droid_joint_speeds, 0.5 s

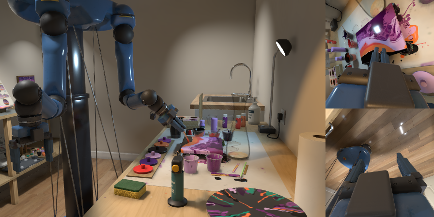R joints 45 9 104 0 -113 -45, 363 -499 132, 0 0 -100, 1 -100 0, 94. L joints -28 1 101 -43 -87 10, 512 158 134, 50 51 -70, -6 -79 -61, 9. Torso joints 757. Base. Camera 1161 -898 426, -58 80 -15, 81 59 -1

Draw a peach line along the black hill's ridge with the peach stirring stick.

[0.00, 0.00, 0.00, 0.00, 0.00, 0.00, 0.00, -0.03, 0.08, -0.09, -0.03, -0.08, 0.13, 1.00, 0.000, 0.000, 0.000, 0.000]
